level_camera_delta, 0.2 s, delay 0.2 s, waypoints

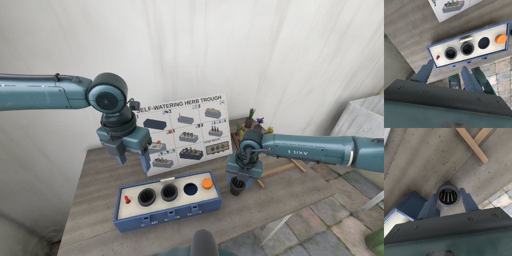R 174 511 320, 0 100 0, 96 0 -29, 56. L -159 331 267, -1 100 1, 95 2 -30, 67. Base. Head 4 38. Camera 574, 0 62 79, 100 0 0

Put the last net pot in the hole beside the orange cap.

R496473499500500500498 L500500500500500500501 B500500500
